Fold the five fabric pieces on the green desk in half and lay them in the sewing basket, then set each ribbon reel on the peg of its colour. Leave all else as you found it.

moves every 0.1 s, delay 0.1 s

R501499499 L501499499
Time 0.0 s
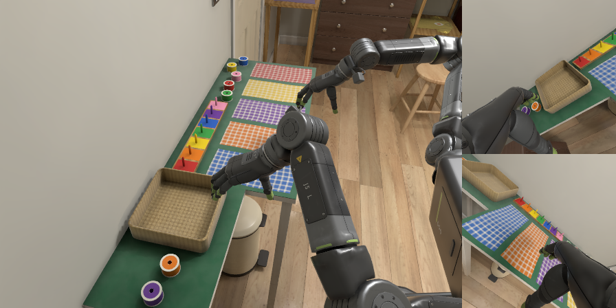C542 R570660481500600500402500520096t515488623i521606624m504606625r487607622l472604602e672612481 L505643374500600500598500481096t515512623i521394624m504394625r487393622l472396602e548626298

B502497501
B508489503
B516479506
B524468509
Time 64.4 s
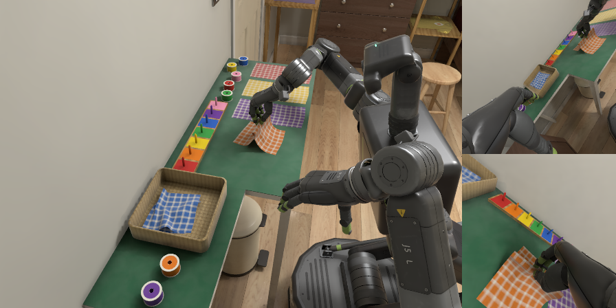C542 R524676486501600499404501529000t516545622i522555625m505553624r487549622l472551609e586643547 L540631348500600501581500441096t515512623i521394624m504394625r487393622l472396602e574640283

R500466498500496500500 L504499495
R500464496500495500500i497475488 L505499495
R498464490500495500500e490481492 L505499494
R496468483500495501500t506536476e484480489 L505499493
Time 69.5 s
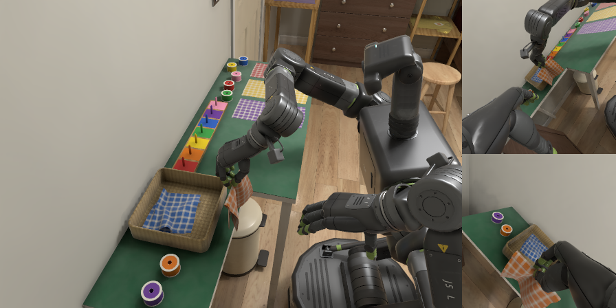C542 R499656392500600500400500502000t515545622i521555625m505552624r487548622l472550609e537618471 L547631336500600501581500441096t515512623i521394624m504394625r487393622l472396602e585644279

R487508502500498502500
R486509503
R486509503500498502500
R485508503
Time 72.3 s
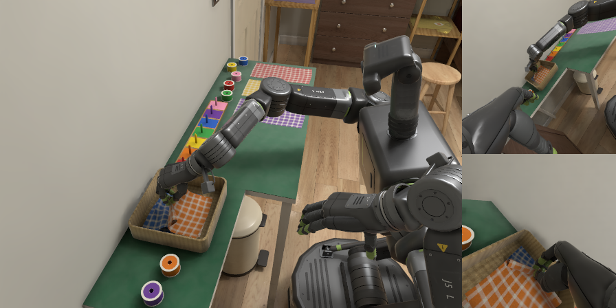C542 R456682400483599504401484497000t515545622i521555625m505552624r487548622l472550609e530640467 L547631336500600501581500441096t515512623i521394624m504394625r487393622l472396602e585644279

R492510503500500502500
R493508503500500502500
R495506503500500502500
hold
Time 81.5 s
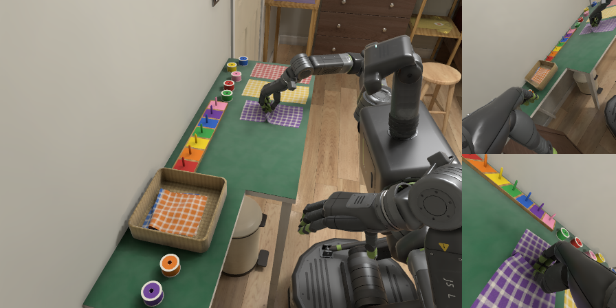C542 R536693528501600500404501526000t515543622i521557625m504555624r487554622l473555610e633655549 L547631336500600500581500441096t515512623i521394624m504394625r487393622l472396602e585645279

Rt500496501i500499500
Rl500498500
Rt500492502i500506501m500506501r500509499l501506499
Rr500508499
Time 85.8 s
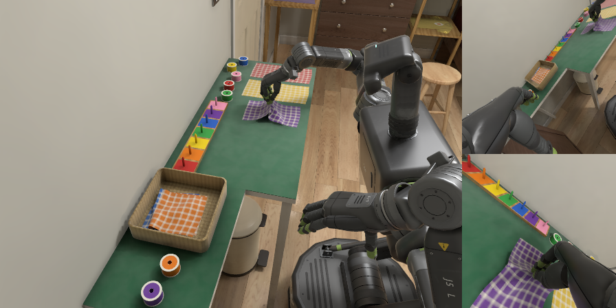C542 R536680528501600500404501526000t515544624i522550626m506551625r487547622l472549609e629654550 L547631336500600500581500441096t515512623i521394624m504394625r487393622l472396602e585645279

hold
R500499500
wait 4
R499500499
hold
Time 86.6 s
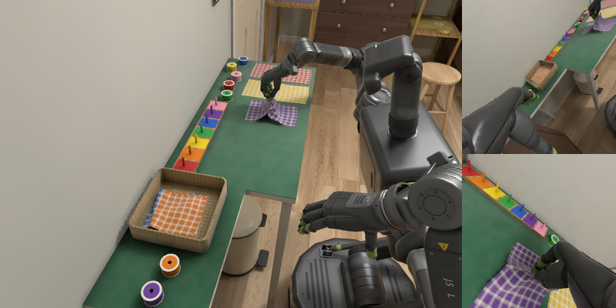C542 R536679528501600500404501526000t515544624i522550626m506551625r487547622l472549609e629654550 L547631336500600500581500441096t515512623i521394624m504394625r487393622l472396602e585645279

hold
R500500500
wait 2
R500494500
R500486499
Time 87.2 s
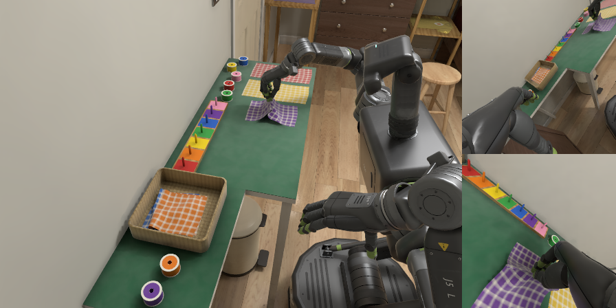C542 R536679528501600500404501526000t515544624i522550626m506551625r487547622l472549609e628654550 L547631336500600500581500441096t515512623i521394624m504394625r487393622l472396602e585645279

R499477498500499501500
R499470497
R498464495500498500500
R497460492500498500500
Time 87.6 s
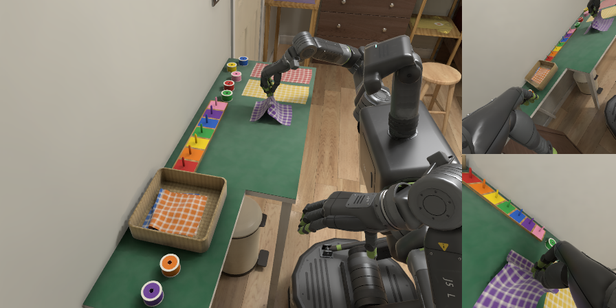C542 R535669527500600500403500525000t515544624i522550626m506551625r487547622l472549609e624652551 L547631336500600500581500441096t515512623i521394624m504394625r487393622l472396602e585645279

R495462485500498500500
R493467475500498501500
R491478467500498500500
R490488461501497500500
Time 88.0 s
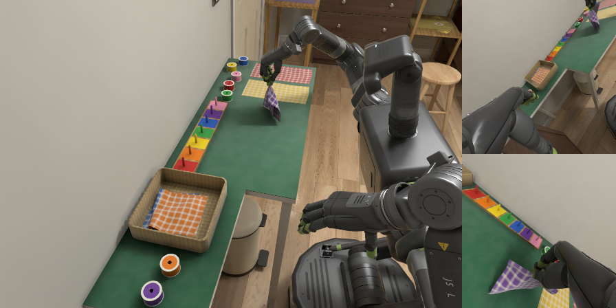C542 R533656520500600499403500523000t515544624i522550626m506551625r487547622l472549609e611648552 L547631336500600500581500441096t515512623i521394624m504394625r487393622l472396602e585645279

R489496459e467487497
R489499458500498500500e469486496 Le500500500
R489500458499498500500
R490500458499498500500
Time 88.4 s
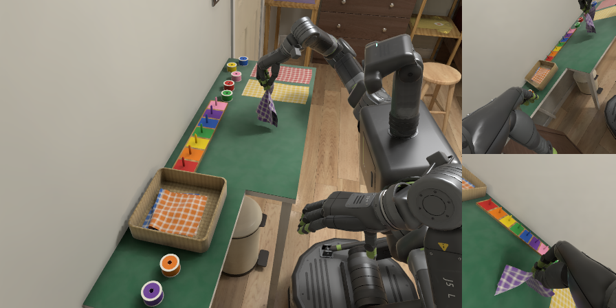C542 R529654504500600500402500520000t515544624i522550626m506551625r487547622l472549609e598643550 L547631336500600500581500441096t515512623i521394624m504394625r487393622l472396602e585645279

R490499458500498500500
R490499459500498500500
R490500458500497500500e462486485
R490500458e463485483
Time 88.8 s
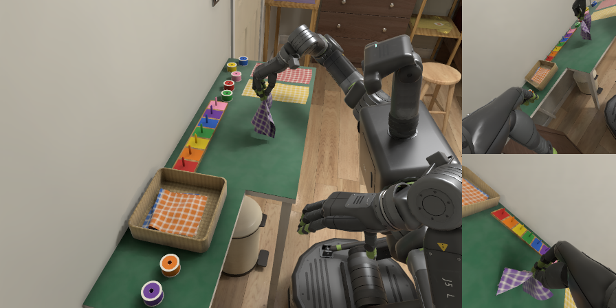C542 R524654488500600500401500517000t515544624i522550626m506551625r487547622l472549609e582638545 L547631336500600500581500441096t515512623i521394624m504394625r487393622l472396602e585645279

R490499459499498501500e464485480
R490499459499498500500e464486478
R490500459500498500500e466486475
R490500459500498500500e467485473
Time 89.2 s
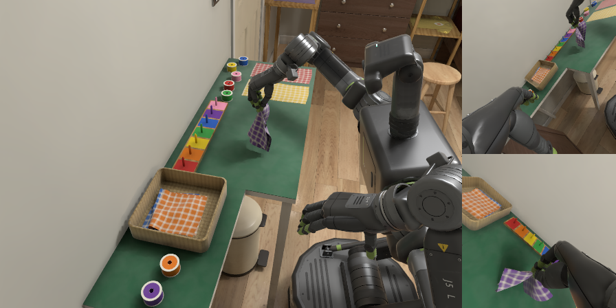C542 R520654471500600500401500514000t515544624i522550626m506551625r487547622l472549609e568632537 L547631336500600500581500441096t515512623i521394624m504394625r487393622l472396602e585645279

R490500459500498501500
R490499459499498501500
R491499459499498500500
R491499459499498500500
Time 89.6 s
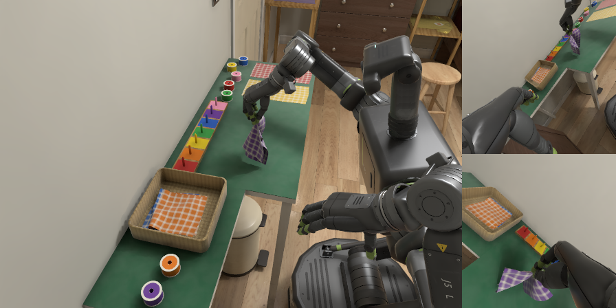C542 R516655454500600500401500512000t515544624i522550626m506551625r487547622l472549609e556627525 L547631336500600500581500441096t515512623i521394624m504394625r487393622l472396602e584645279

R491499459500498500500
R490500459500498501500
R490500460500498501500e480491464
R491500460499498501500e482492464
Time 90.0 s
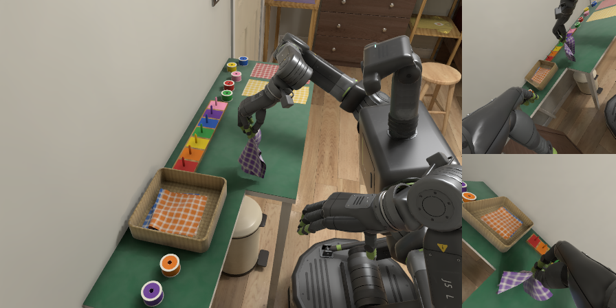C542 R512655437500600500400500509000t515544624i522550626m506551625r487547622l472549609e546624510 L547631335500600500581500441096t515512623i521394624m504394625r487393622l472396602e584645279

R491499459499498500500e484492463
R491499460500498500500
R490499459500498500500
R490499459499498501500
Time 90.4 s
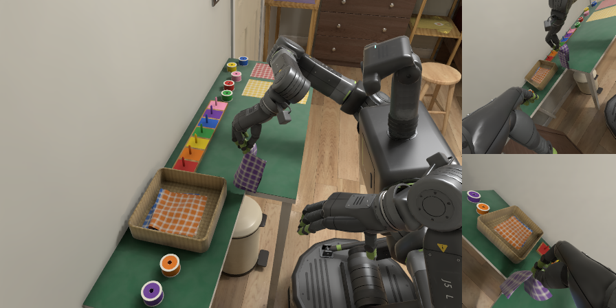C542 R508655421501600500400501507000t515544624i522550626m506551625r487547622l472549609e540621495 L547631336500600500581500441096t515512623i521394624m504394625r487393622l472396602e584645279

R490499459499498501500
R490499460500498501500
R491499462500498501500
R492500465e497497465
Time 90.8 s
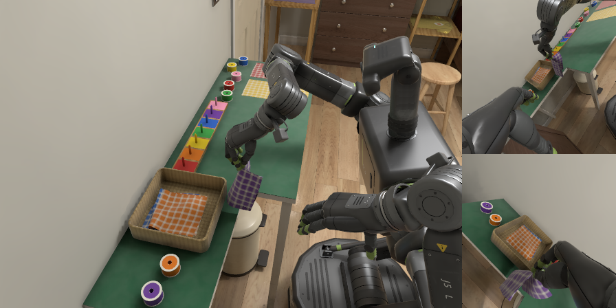C542 R503655404500600500400500504000t515544624i522550626m506551625r487547622l472549609e536621480 L547631336500600500581500441096t515512623i521394624m504394625r487393622l472396602e584645279

R494499471499499500500e499497472
R495499478499498500500
R498499487
hold
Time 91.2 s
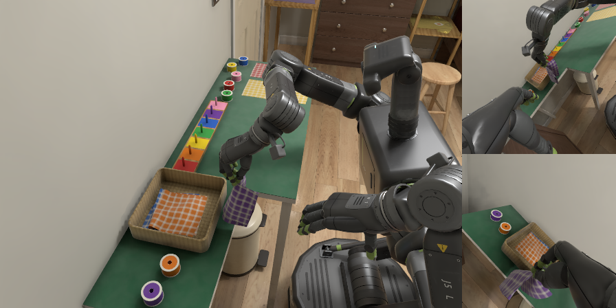C542 R501655393500600500400500502000t515544624i522550626m506551625r487547622l472549609e536620471 L547631335500600501581500441096t515512623i521394624m504394625r487393622l472396602e584645279

hold
R501498501
hold
hold
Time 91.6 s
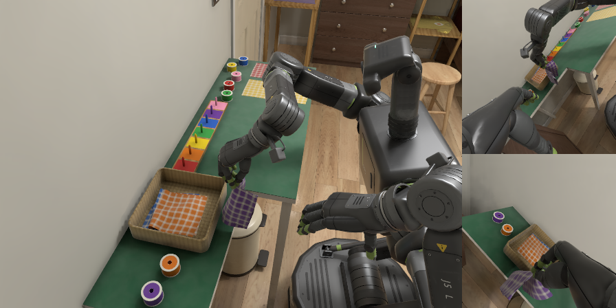C542 R500655392500600500400500502000t515544624i522550626m506551625r487547622l472549609e536620470 L547631336500600501581500441096t515512623i521394624m504394625r487393622l472396602e584645279

hold
hold
hold
hold
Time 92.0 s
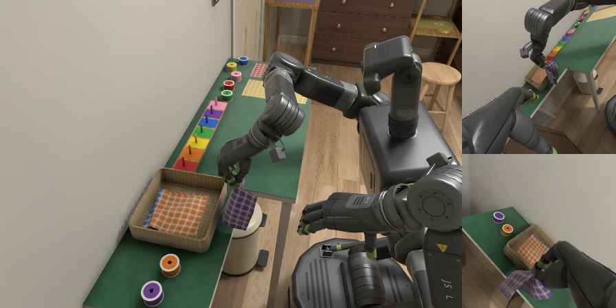C542 R500655392500600500400500501000t515544624i522550626m506551625r487547622l472549609e536620470 L547631336500600501581500441096t515512623i521394624m504394625r487393622l472396602e584645279

hold
hold
hold
hold
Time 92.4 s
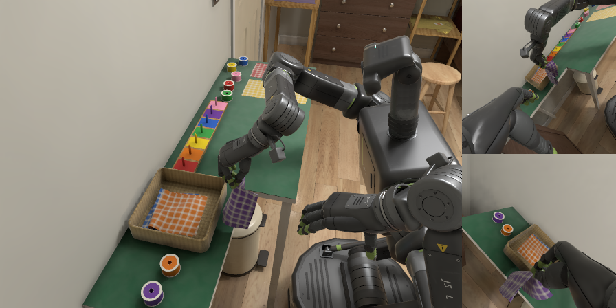C542 R500655392500600500400500501000t515544624i522550626m506551625r487547622l472549609e536620470 L547631336500600501581500441096t515512623i521394624m504394625r487393622l472396602e584645279

hold
hold
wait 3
R500499501500503500500
R498500502500506500500e504491494
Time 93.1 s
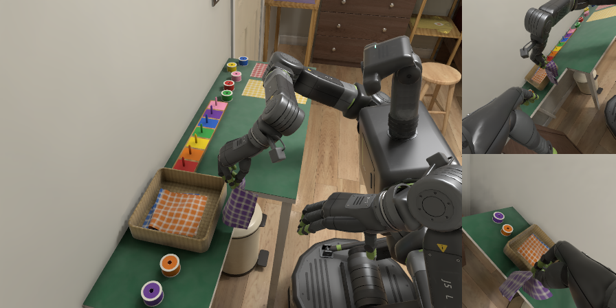C542 R500655392500600500400500503000t515544624i522550626m506551625r487547622l472549609e536620470 L547631336500600501581500441096t515512623i521394624m504394625r487393622l472396602e584645279

R497500502500508501500e506486491
R496500502500510501500e508483489
R496501502500512500500e508485487
R494502503500514500500e506490486
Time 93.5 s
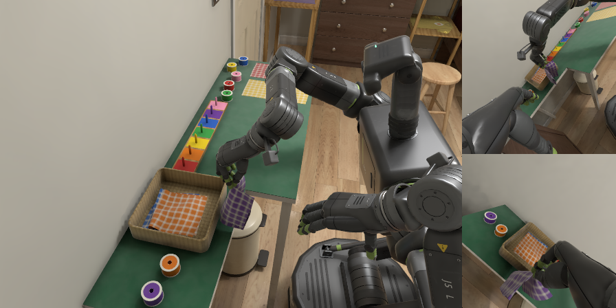C542 R498656393500600500401500516000t515544624i522550626m506551625r487547622l472549609e539614467 L547631336500600501581500441096t515512623i521394624m504394625r487393622l472396602e584645279

R493501503500515500500
R493501502500515500500
R494502502500515500500
R493503503500514501500
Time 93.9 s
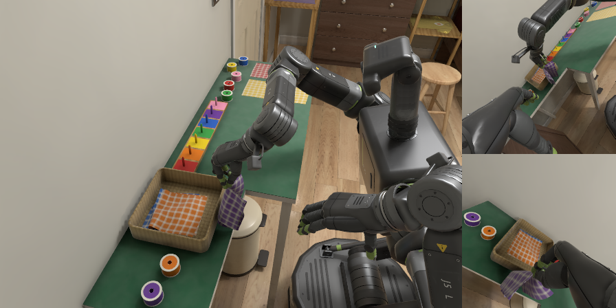C542 R495657393500600500407500536000t515544624i522550626m506551626r487547622l472549609e540614462 L547631336500600501581500441096t515512623i521394624m504394625r487393622l472396602e584645279

R492504503500513501500
R491505503500512500500
R490507503500508500500
R488509504
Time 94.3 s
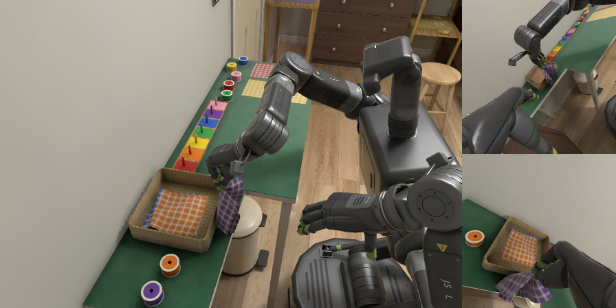C542 R491659394500600500413500550000t515544624i522550626m506551626r487547622l472549609e539616457 L547631336500600501581500441096t515512623i521394624m504394625r487393622l472396602e584645279

R487510504
R488511504
R488510504
R488510504
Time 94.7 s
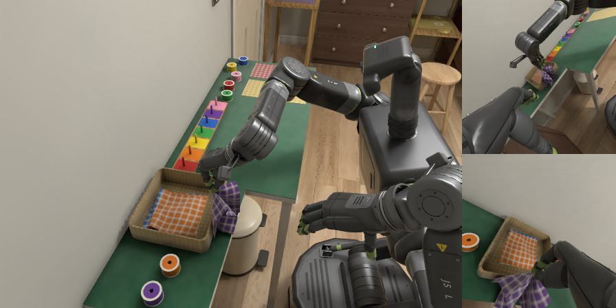C542 R486664395500600500413500550000t515544624i522550626m506551626r487547622l472549609e538619457 L547631336500600501581500441096t515512623i521394624m504394625r487393622l472396602e584645279

R488510504
R488510503
R487509503500499500500
R486509504500498500500
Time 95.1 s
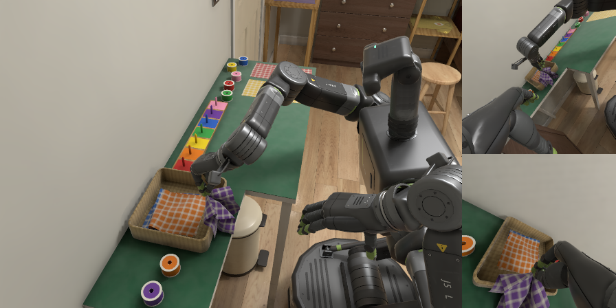C542 R481668396500600500413500550000t515544624i522550626m506551626r487547622l472549609e537622457 L547631336500600501581500441096t515512623i521394624m504394625r487393622l472396602e584645279

R486509504500498501500
R486508504500498501500e496513499
R487508504500498501500e494517498
R487508504500498500500
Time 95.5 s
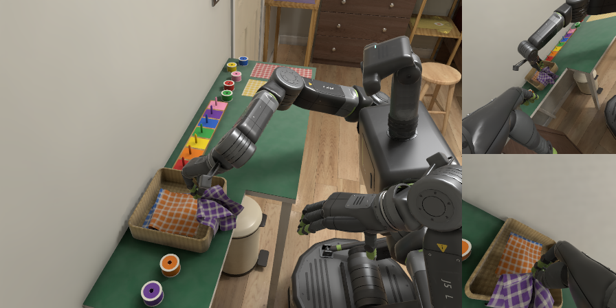C542 R474672397500600500412500547000t515544624i522550626m506551626r487547622l472549609e535627456 L547631336500600501581500441096t515512623i521394624m504394625r487393622l472396602e584645279

R487508504500498500500
R488506504
R491504503500499501500
R494503502500499501500
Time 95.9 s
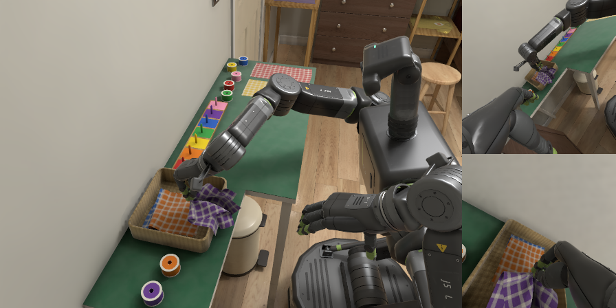C542 R470675398500600500411500545000t515544624i522550626m506551626r487547622l472549609e534630456 L547631336500600501581500441096t515512623i521394624m504394625r487393622l472396602e584645279

R497502502
hold
R501499501499500500500
hold
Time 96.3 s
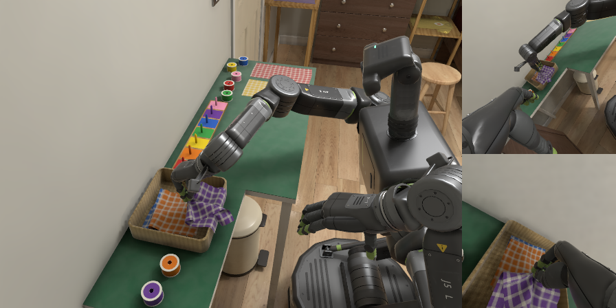C542 R468676399499600500410499544000t515544624i522550626m506551626r487547622l472549609e533631456 L547631336500600501581500441096t515512623i521394624m504394625r487393622l472396602e584645279

hold
hold
hold
R502498502
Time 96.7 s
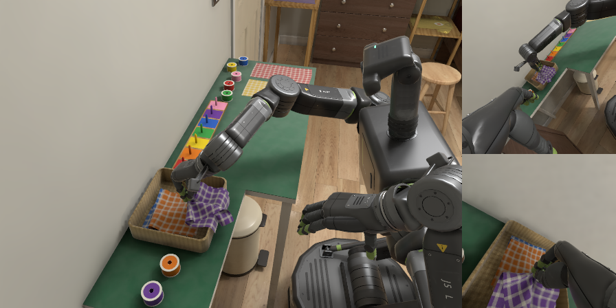C542 R468676399500600500410500544000t515544624i522550626m506551626r487547622l472549609e533631456 L547631336500600501581500441096t515512623i521394624m504394625r487393622l472396602e584645279

R503497502
hold
hold
R501499501
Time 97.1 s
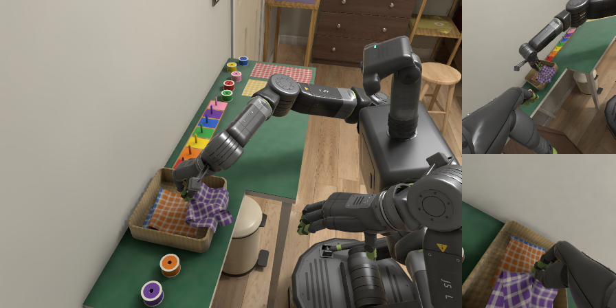C542 R469676399500600500410500544000t515544624i522550626m506551626r487547622l472549609e533631457 L547631336500600501581500441096t515512623i521394624m504394625r487393622l472396602e584645279

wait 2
R504496500
R508492500500501500500
R512487499500502500500
R514484498500503500500
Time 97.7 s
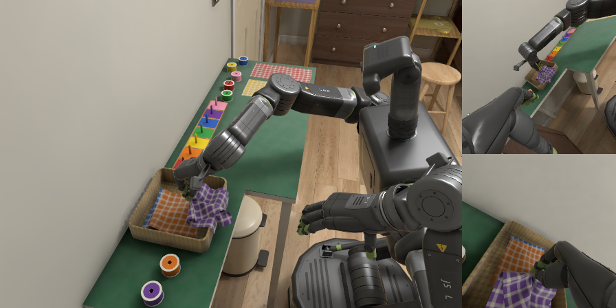C542 R471673399500600500411500545000t515544624i522550626m506551626r487547622l472549609e534630457 L547631336500600501581500441096t515512623i521394624m504394625r487393622l472396602e584645279

R516481498500504500500
R517479497500504500500
R518479497500504500500
R519479497500504500500
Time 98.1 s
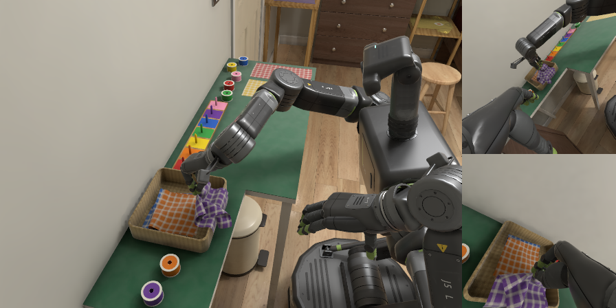C542 R477666397499600500413500550000t515544624i522550626m506551626r487547622l472549609e535625456 L547631336500600501581500441096t515512623i521394624m504394625r487393622l472396602e584645279

R519480498500504500500
R520481498500504500500e507485495
R521482497500504499500
R522483497500504500500e508484494
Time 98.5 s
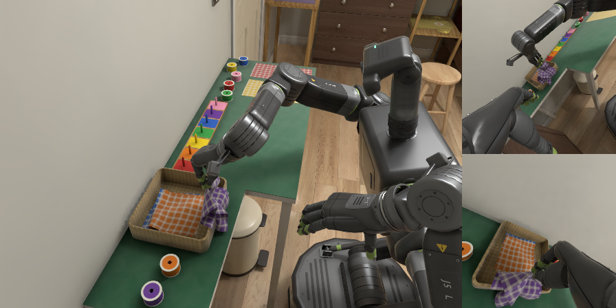C542 R484660396499600500416500554000t515544624i522550626m506551626r487547622l472549609e537622455 L547631336500600501581500441096t515512623i521394624m504394625r487393622l472396602e584645279

R524485496500504500500e509483494
R524487496500504500500e509484494
R523489496500504499500e509486493
R521491497500504499500e510486495
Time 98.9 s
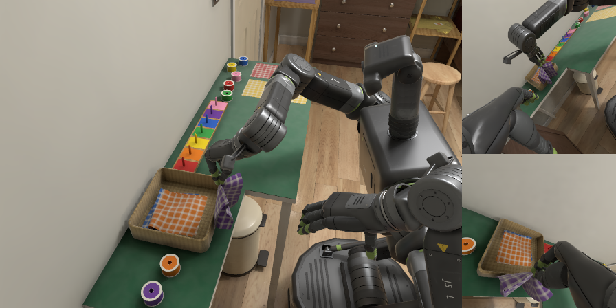C542 R494654394500600500419500559000t515545624i522550626m506551626r487547622l472549609e541614454 L547631336500600501581500441096t515512623i521394624m504394625r487393622l472396602e584645279

R517493498500503500500e509487495
R514494499500502500500
R508496500
hold
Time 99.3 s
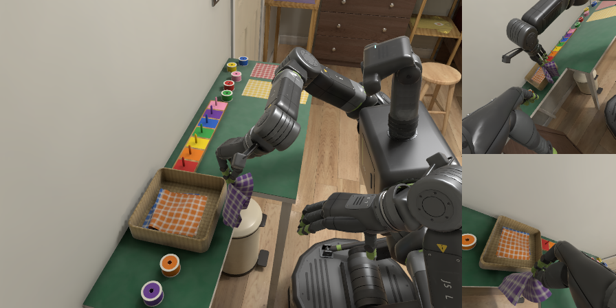C542 R499652393500600500421500561000t515545624i522550626m506551626r487547622l472549609e543610453 L547631336500600501581500441096t515512623i521394624m504394625r487393622l472396602e584645279

hold
hold
hold
hold
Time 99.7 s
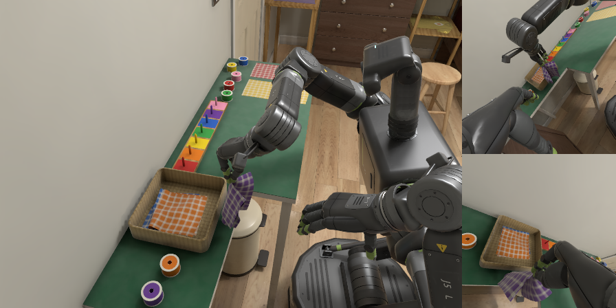C542 R499652393500600500421500561000t515545624i522550626m506551626r487547622l472549609e544610453 L547631336500600501581500441096t515512623i521394624m504394625r487393622l472396602e584645279

hold
hold
hold
hold
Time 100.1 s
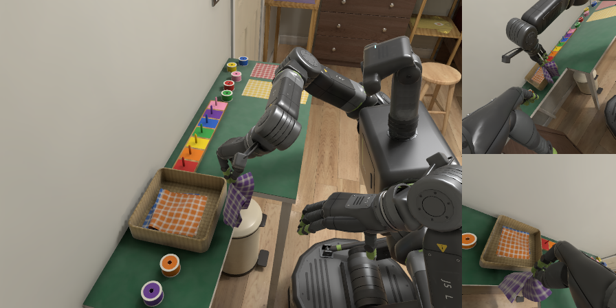C542 R499652393500600500421500561000t515545624i522550626m506551626r487547622l472549609e544610453 L547631336500600501581500441096t515512623i521394624m504394625r487393622l472396602e584645279

hold
hold
hold
hold
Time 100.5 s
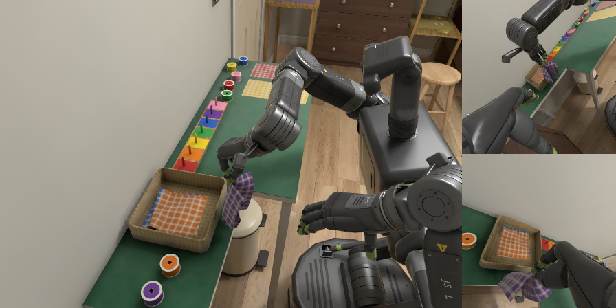C542 R499652393500600500421500561000t515545624i522550626m506551626r487547622l472549609e544610453 L547631336500600501581500441096t515512623i521394624m504394625r487393622l472396602e584645279

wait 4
R500500501
R498502502
R495504502
R493506503
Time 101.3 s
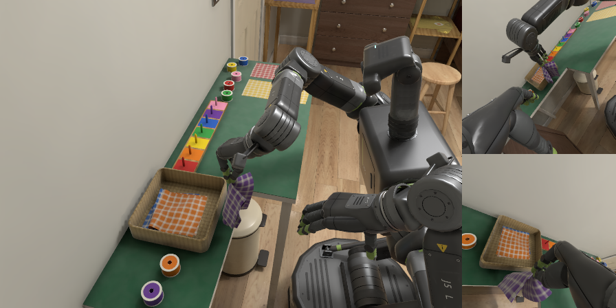C542 R498652393500600500421500561000t515545624i522550626m506551626r487547622l472549609e543610453 L547631336500600501581500441096t515512623i521394624m504394625r487393622l472396602e584645279

R492507503
R491508504
R490507504
R490508504
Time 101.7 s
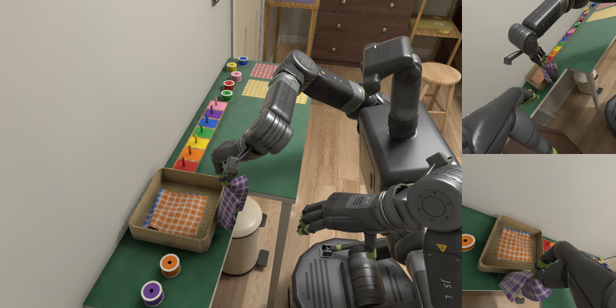C542 R494656394500600500421500561000t515545624i522550626m506551626r487547622l472549609e542613453 L547631336500600501581500441096t515512623i521394624m504394625r487393622l472396602e584645279

R491508503
R491508503
R491507503
R490508504
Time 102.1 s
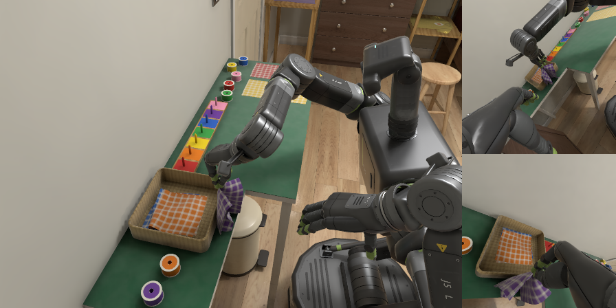C542 R490659395500600500421500561000t515545624i522550626m506551626r487547622l472549609e540615453 L547631336500600501581500441096t515512623i521394624m504394625r487393622l472396602e584645279

R490508504
R490508504
R490507504500501501500
R491508503
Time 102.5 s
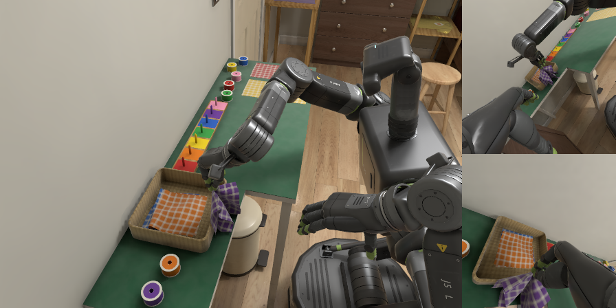C542 R486663396500600500421500561000t515545624i522550626m506551626r487547622l472549609e539618453 L547631336500600501581500441096t515512623i521394624m504394625r487393622l472396602e584645279

R491507503
R490508503500500501500
R490507504
R490508504e495512498
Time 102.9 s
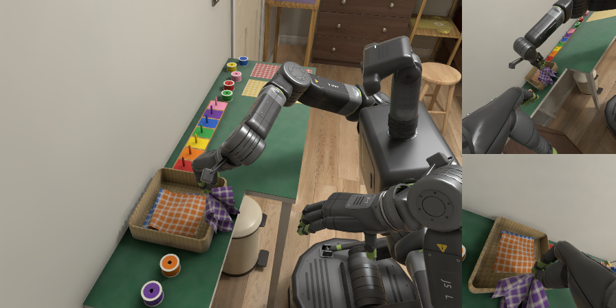C542 R481666397499600500421499562000t515545624i522550626m506551626r487547622l472549609e538621453 L547631336500600501581500441096t515512623i521394624m504394625r487393622l472396602e584645279

R490507504e495513498 Le503500499
R490508504
R490506504500500501500
R491508504
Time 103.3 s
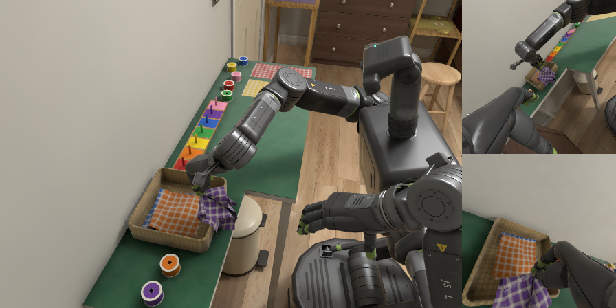C542 R477669398499600500421499562000t515545624i522550626m506551626r487547622l472549609e536624452 L547631336500600501581500441096t515512623i521394624m504394625r487393622l472396602e584644279

R490506504500500501500e496513497
R490506503501500502500e497513496
R490507503501499502500e497512496
R489505503501498502500
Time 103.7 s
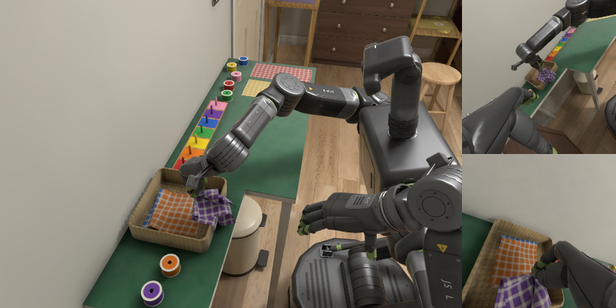C542 R473673399498600500421498561000t515545624i522550626m506551626r487547622l472549609e535629452 L547631336500600500581500441096t515512623i521394624m504394625r487393622l472396602e584645279

R489505504500498502500
R489504504500498503500
R490505504
R491504503500498502500
